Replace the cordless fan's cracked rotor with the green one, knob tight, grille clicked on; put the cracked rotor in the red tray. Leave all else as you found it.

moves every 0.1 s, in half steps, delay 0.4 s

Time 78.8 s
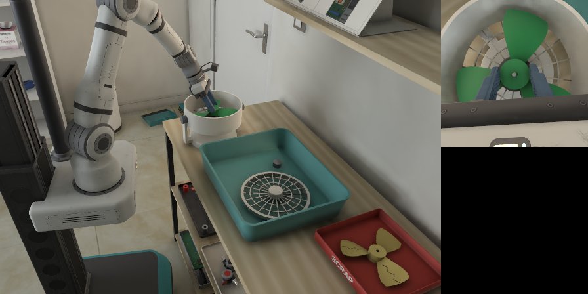C534 R492677571547588493486500401044e426562519

hold
hold
hold
R500488498
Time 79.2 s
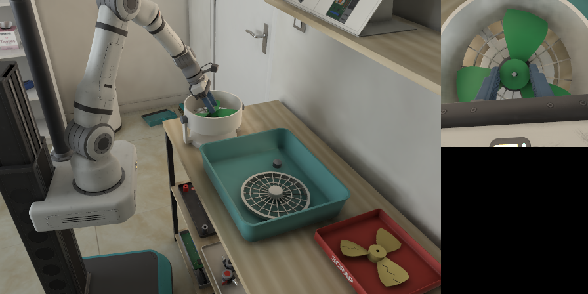C534 R492677571547588493486500401044e426562519

R500472500
R507456495500500502492
R520448483501500506500
R540454467501500510500
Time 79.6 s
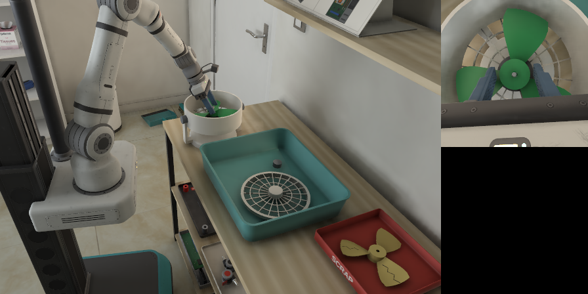C534 R492677571546588493486500401056e426562519

R564472450501500512500
R580490442501500512500
R585498437501500512500
R583500436501500512500
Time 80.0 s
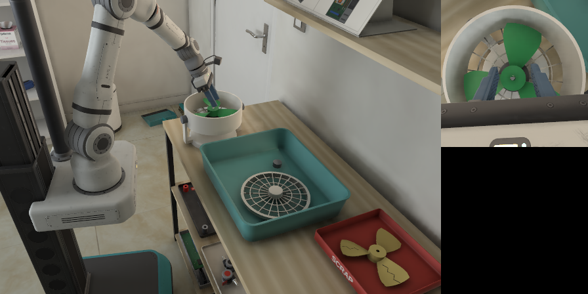C534 R496667568543590494486500401048e425559513

R583500436501500512500
R583502438501500512500
R583506438499500512500
R583512438500500514500
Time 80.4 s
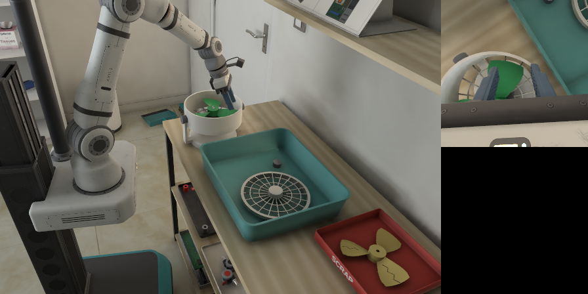C534 R514666555534594496486500401048e433560508

R581522440502500514500
R576534443502500516500
R570548445502500516500
R561566452502500516500
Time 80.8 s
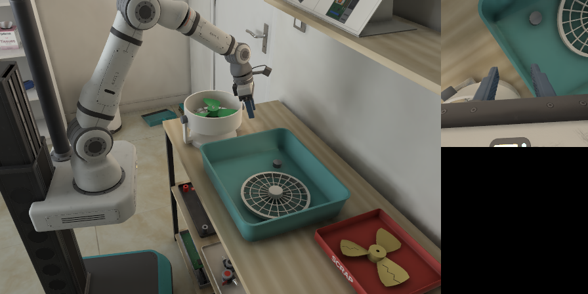C534 R531667541524597496486500401048e446565505

R550580460502500516500
R533586472502500516500
R520586483501500512500
R509572491501500510500
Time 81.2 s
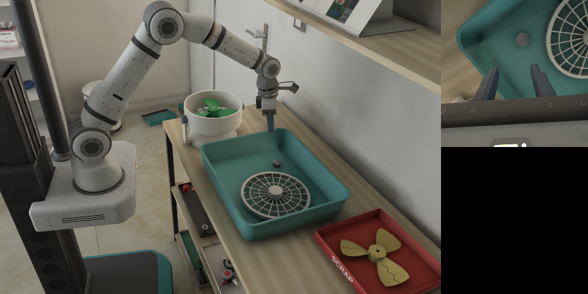C534 R547677530512599498487500401048e462576503

R502550496
R500528498500500502500
hold
hold
